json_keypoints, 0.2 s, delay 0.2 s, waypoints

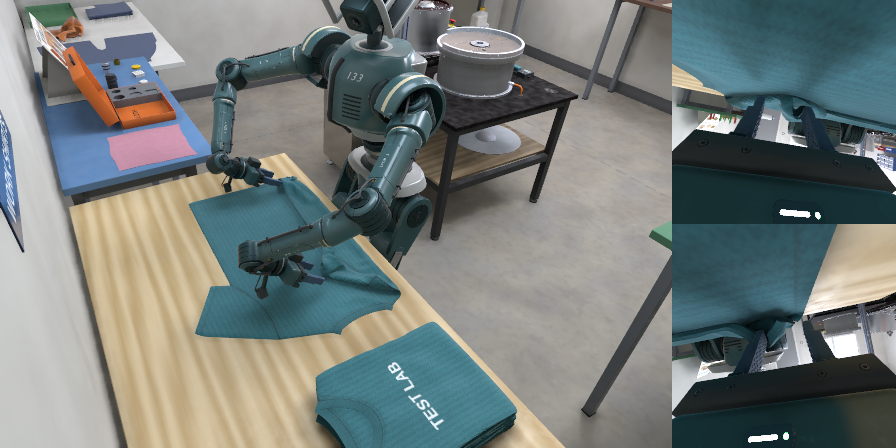R 254 -209 843, -85 1 -52, -1 -100 -1, 52. L 348 260 842, -79 0 -61, -1 -100 0, 52. Base. Camera 789 1113 1751, -40 -68 -61, -87 49 2
{"right": {"points": [356.5, -210.0, 905.9, 254.5, -173.3, 843.2, 254.2, -245.1, 842.8]}, "left": {"points": [442.5, 259.2, 914.9, 347.4, 223.7, 841.6, 347.9, 295.8, 841.5]}, "base": [0.0, 0.0, 0.000]}

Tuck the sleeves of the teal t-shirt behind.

{"right": {"points": [386.6, -212.7, 944.9, 299.1, -175.7, 863.3, 298.9, -247.5, 862.6]}, "left": {"points": [470.8, 256.8, 952.3, 392.0, 220.8, 861.6, 392.6, 293.9, 861.5]}, "base": [-0.1, 0.0, 0.000]}
